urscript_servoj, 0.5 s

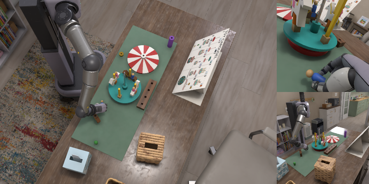R joints 102 62 -44 77 -96 78 55, 205 -508 40, 1 41 -91, 100 -3 0, 5, tips 13 27 104, 13 52 105, 6 37 53, -8 35 47. Torso joints 816. Base. Camera 317 -1050 1671, 6 35 -93, 100 -9 4
servoj([1.7778, 1.0749, -0.7622, 1.3479, -1.6832, 1.3540, 0.9678])
rq_move(239)
set_thumb([0.013, 0.027, 0.104])
set_index([0.013, 0.052, 0.105])
set_middle([0.006, 0.037, 0.053])
set_ring([-0.008, 0.035, 0.047])
set_torso([0.816])
set_base([0.000, 0.000, 0.0000])

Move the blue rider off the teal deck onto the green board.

servoj([1.7390, 1.1022, -0.7039, 1.3096, -1.7025, 1.3419, 0.9661])
rq_move(255)
set_thumb([0.014, 0.039, 0.101])
set_index([0.015, 0.041, 0.102])
set_middle([0.006, 0.037, 0.054])
set_base([0.000, 0.000, -0.0002])
